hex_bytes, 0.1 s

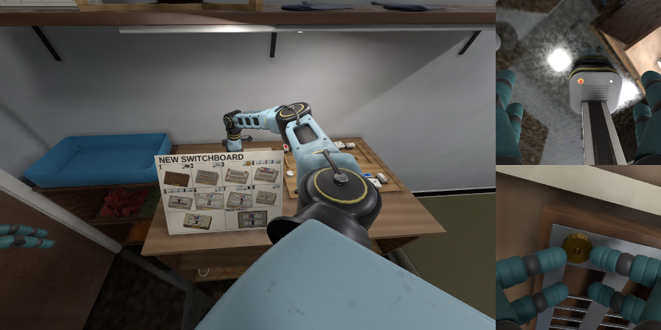R -72 580 604, -7 100 -2, 31 0 -95, 17, tips 18 -16 108, 19 16 108, -19 16 109, -19 -17 109. L -464 354 76, 0 100 0, 58 0 81, 112, tips 19 66 131, 19 -66 131, -19 -66 131, -19 66 131. Base. Head -54 46. Camera 625, 0 72 70, 100 0 0

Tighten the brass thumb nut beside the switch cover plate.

8098127FD7EC803729B607FF7E88068008008008008008008008008008008087FF800800800000800800800800800800800800800800800800800800800800800
